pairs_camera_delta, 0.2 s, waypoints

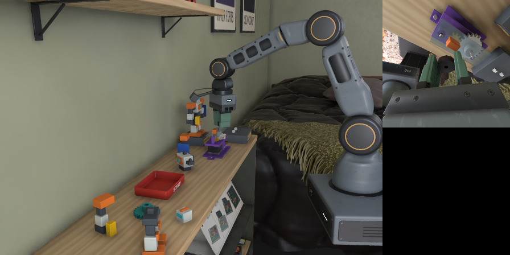R 107 -17 1225, 1 97 25, -40 -23 89, 29. Camera 414, -2 -97 -25

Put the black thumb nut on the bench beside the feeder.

position x=+10 y=+27 z=-47 rotation rx=+0.0 ry=+7.7 rz=+2.0 grip=-29
